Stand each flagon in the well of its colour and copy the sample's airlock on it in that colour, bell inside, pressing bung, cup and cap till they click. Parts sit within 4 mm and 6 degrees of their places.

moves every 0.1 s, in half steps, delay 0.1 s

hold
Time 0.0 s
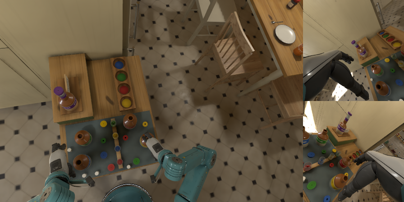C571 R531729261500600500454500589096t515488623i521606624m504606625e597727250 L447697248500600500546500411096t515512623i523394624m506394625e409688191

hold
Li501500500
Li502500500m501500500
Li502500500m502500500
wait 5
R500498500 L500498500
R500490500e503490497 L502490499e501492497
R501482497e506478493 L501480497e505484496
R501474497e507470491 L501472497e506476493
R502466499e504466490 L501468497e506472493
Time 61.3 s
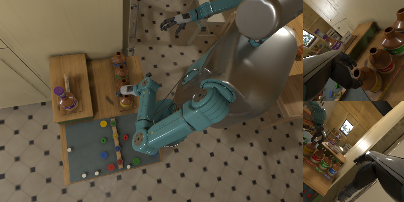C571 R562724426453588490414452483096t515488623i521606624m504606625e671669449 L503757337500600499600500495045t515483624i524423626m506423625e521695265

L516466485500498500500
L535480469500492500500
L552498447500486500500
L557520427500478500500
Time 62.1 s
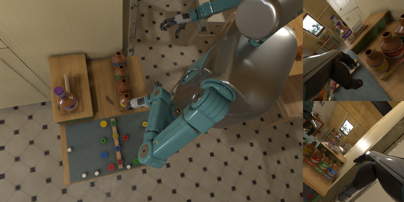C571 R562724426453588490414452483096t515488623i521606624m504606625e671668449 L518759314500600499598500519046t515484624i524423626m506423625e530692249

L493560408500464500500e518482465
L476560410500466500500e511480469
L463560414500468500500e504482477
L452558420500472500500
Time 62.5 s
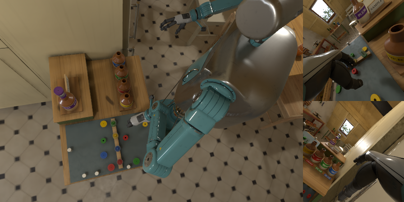C571 R562724426453588490414452483096t515488623i521606624m504606625e671668449 L516771297500600500591500541046t515484624i524423626m506423625e532689244

L445552429500476500500
L450542447500484500500
L464530465
L478518483501498502500
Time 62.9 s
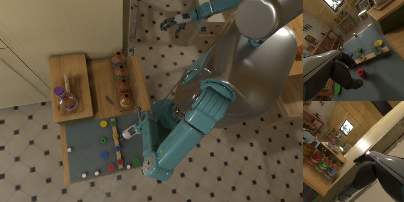C571 R562724426453588490414452483096t515488623i521606624m504606625e671669449 L505783282500600500583500556046t515484624i524423626m506423625e532687242

L491508493
hold
hold
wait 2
L502514499
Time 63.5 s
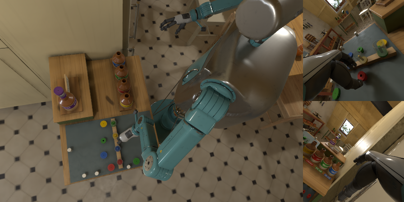C571 R562724426453588490414452483096t515488623i521606624m504606625e671669449 L503784280500600500582500557046t515484624i524423626m506423625e532687242

L502528499499500498500
L502532499
L500528500
L500518500
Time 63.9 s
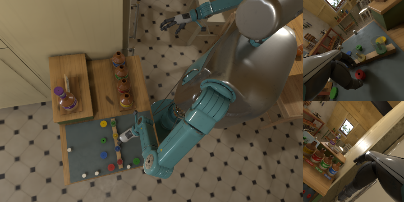C571 R562724426453588490414452483096t515488623i521606624m504606625e671669449 L503789280500600500582500557046t515484624i524423626m506423625e534691244

hold
hold
hold
L500506500t500494500i500506500m500506500
L500510500t500488500i500512500m500511500
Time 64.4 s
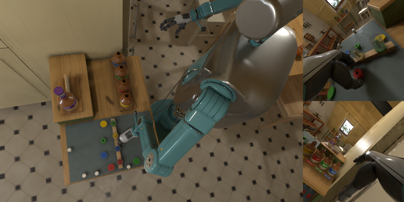C571 R562724426453588490414452483096t515488623i521606624m504606625e671669449 L503791280500600500582500557046t515484624i524423626m506423625e534691245

L500508500t500488500i500513500m500512500
Lt500489500i500513500m500512500
Lt500501500i500501500m500505500
Lt501490497i499505498m500503498
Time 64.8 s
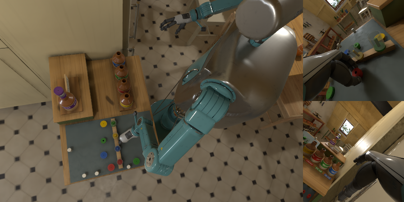C571 R562724426453588490414452483096t515488623i521606624m504606625e671669449 L503792280500600500582500557025t515474625i525434626m506435626e534692245

Lt503478493i498509496m500507496
Lt503476493i498510497m500508496
Lt502480494
Li498511497
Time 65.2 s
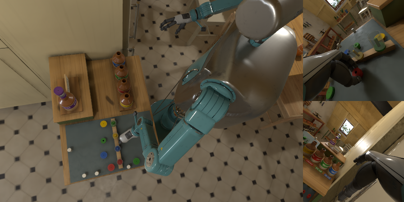C571 R562724426453588490414452483096t515488623i521606624m504606625e671669449 L503792280500600500582500557023t515473624i524434626m507435625e534692245

hold
hold
L506488504
L517476510500502500500
L538466524500504500500e498490490
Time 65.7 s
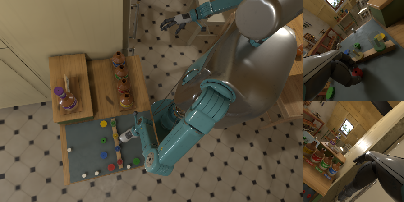C571 R562724426453588490414452483096t515488623i521606624m504606625e671669449 L503792280500600500582500557023t515473624i524434626m507435625e534692245

L561462538500508500500e504496494
L573458552500512500500i498512496e511506500
L581456562500516500500t502477493i498513496m499510496e517516506
L579452572500520500500t502474491i498514495m499511495e517522515
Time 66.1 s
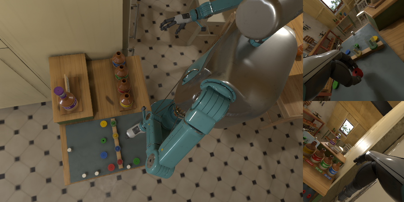C571 R562724426453588490414452483096t515488623i521606624m504606625e671669449 L516782289500600500586500551023t515473624i524435626m507435625e536692244

L574450576500522500500t503473490i497515495m499512495e517526521
L564450582500524500500e515530531
L555448588500526500500e511534539
L540444594500528500500e504534548
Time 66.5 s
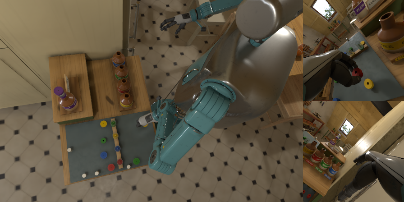C571 R562724426453588490414452483096t515488623i521606624m504606625e671668449 L530773303500600500592500538022t515472624i524435625m506436625e539696248

L527442597499528498500e497532555
L506442599499528498500e484526562
L488444598500528500500t502481494i499512497m500508497e474520564
L467448595500528500500t501482495i499511497m500507497e465510564
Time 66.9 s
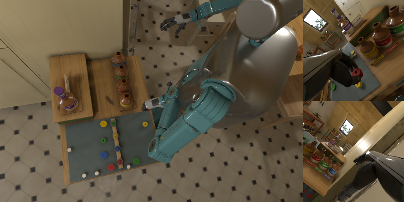C571 R562724426453588490414452483096t515488623i521606624m504606625e671669449 L535759325500600499599500516022t515472624i524434625m506436625e537704263

L451452591502528499500e457500559
L435456585502526499500e452488552
L423462577500524500500e450482546
L414470570500522500500e450476537
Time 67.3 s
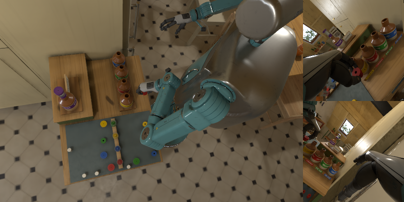C571 R562724426453588490414452483096t515488623i521606624m504606625e671669449 L526751342500600500600500499023t514473624i524434626m506435625e530703272

L408478565502520499500t502479493i498512496m500509496e453472532
L408488555502516499500t502476492i498514496m500510496e459472527
L414498544502512499500t503473490i498515495m500511495e468478522
L438510527e483488516
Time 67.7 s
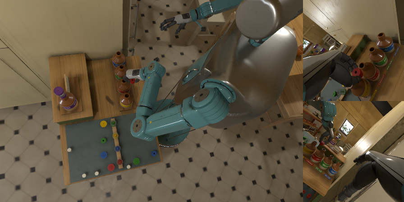C571 R562724426453588490414452483096t515488623i521606624m504606625e671668449 L508746356501600499599499484022t514472624i524435625m506436625e520698280

L463516515i497515495
L485514506501500502500
Lt503477492i497514496m500510496
Lt502482494i498511496m500507497
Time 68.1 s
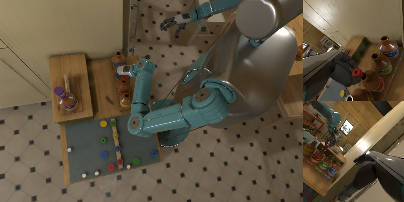C571 R562724426453588490414452483096t515488623i521606624m504606625e671668449 L499748360501600500598499481022t514472624i524435626m506435625e518697282

hold
hold
Li498511497
hold
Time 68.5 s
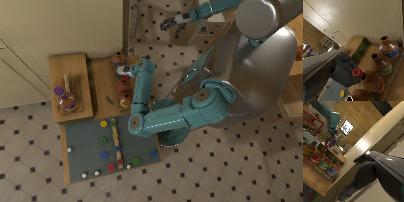C571 R562724426453588490414452483096t515488623i521606624m504606625e671668449 L499749360500600500598500481023t514473624i524435625m506435625e518697282

hold
L498514496503500501500
L498530494504500500500
L500532496
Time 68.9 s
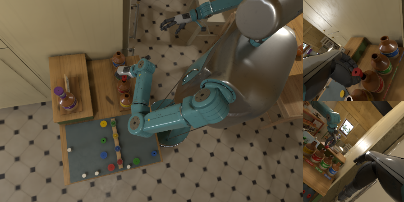C571 R562724426453588490414452483096t515488623i521606624m504606625e671668449 L499750360500600501598500481023t515472624i524434625m506435625e518697282

L501524497
L501516502
L500512500
L500508500
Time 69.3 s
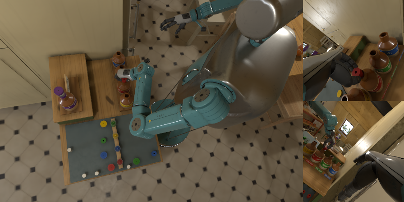C571 R562724426453588490414452483096t515488623i521606624m504606625e671668449 L498755360500600502598500482023t515472624i524434625m506435625e520698281

hold
hold
hold
L500500500500516500500
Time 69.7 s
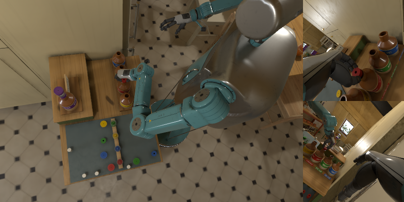C571 R562724426453588490414452483096t515488623i521606624m504606625e671668449 L498756360500600502598500482023t515472624i524434625m506435625e520698281

L500500500500532500500
L497498499501540502500
L498498501500540500500e478474472
L498500501500540500500
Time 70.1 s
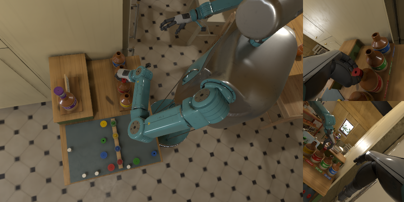C571 R562724426453588490414452483096t515488623i521606624m504606625e671668449 L498756360500600502590501457023t515472624i524434625m506435625e517694276

L500500500500540500500t503480494i498512496m499508497
L500500500502540499500t502482495i498511497
L500500500502536499500
L497504499500524500500
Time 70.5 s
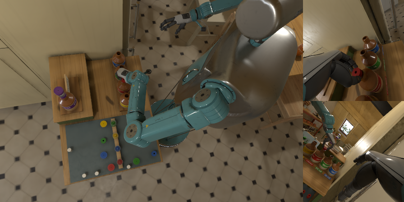C571 R562724426453588490414452483096t515488623i521606624m504606625e671668449 L498756360500600502576501435023t515472624i524434625m506435625e514691272

L498506501500512500500
Lt503480494i498512497
L499504498499500498500t505477493i498513496m500509497
Lt507474491i498514495m500511496
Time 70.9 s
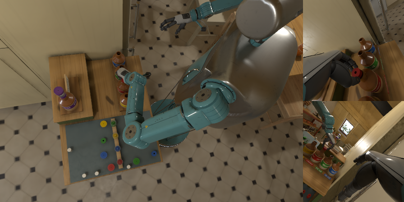C571 R562724426453588490414452483096t515488623i521606624m504606625e671668449 L498756360501600502570501429023t511473624i524435625m506435625e513689271

Lt508473490m500512495
L499504498i497514495
L499506498
L501512497
L501518497
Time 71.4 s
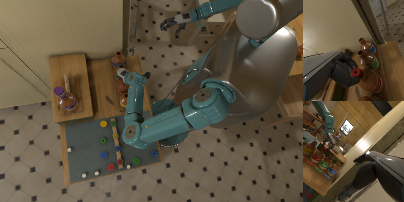C571 R562724426453588490414452483096t515488623i521606624m504606625e671668449 L498756360501600502570501429022t511472623i525436625m506435625e513689271

L502522495t510474491
L504524494
L504526494
L504526494
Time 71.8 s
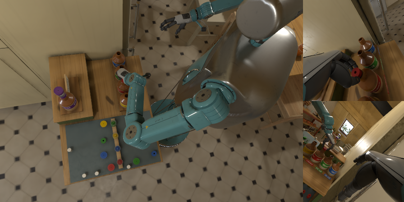C571 R562724426453588490414452483096t515488623i521606624m504606625e671668449 L498758360500600503570502429022t511472623i525436625m506435624e513689271

L504524494t506474491
L502512495
L501498497
L500492500e493492503
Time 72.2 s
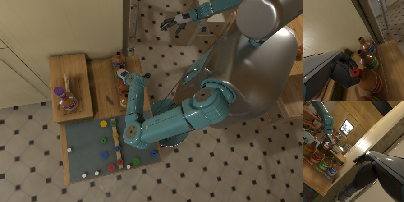C571 R562724426453588490414452483096t515488623i521606624m504606625e671669449 L498758360501600502570501429022t511472623i524436625m506435624e513690271

L500488500
L500488500t506476492i498512496m500511496
Lt505473491i497514496m500512496
hold
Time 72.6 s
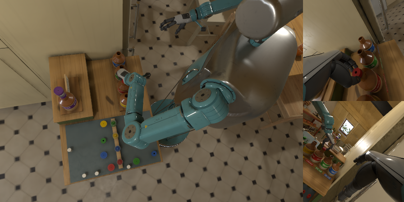C571 R562724426453588490414452483096t515488623i521606624m504606625e671668449 L498757359501600501571500429022t513472624i524435625m506436625e512688271

L499492503i497515495m499512495
Lt503474491
Lt502478493i498514496m500510495
L500498500t501491498i499506499m501504499
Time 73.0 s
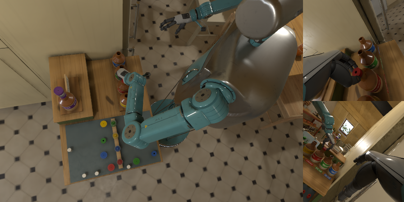C571 R562724426453588490414452483096t515488623i521606624m504606625e671668449 L498757360501600502571500429022t514472624i524434626m505436625e512688271

L501504497t500500499i500499500m501499500
L501504497t500501500i500498500m500499500
Lt500501500i500498500m500498500
Lt501501500i500498500m500498500
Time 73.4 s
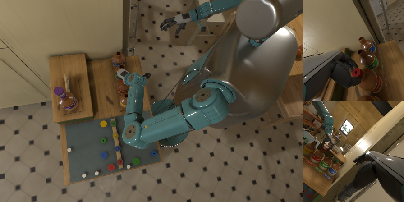C571 R562724426453588490414452483096t515488623i521606624m504606625e671668449 L498758360501600502571501429028t513475624i524432626m506434626e513689271

Lt501502500i500496500m500495500
Lt502505500i500495500m500494500
hold
Lt501502500
